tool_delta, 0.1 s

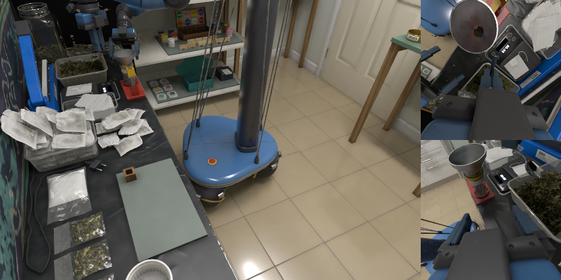R -362 523 1125, 8 53 -84, -100 -1 -9, 94. L -413 437 1014, 4 99 -11, -58 -7 -81, 6. Base. Camera 595, 0 66 75, 100 -1 0

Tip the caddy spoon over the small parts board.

R500500500 L478499538508501496494 B500500500
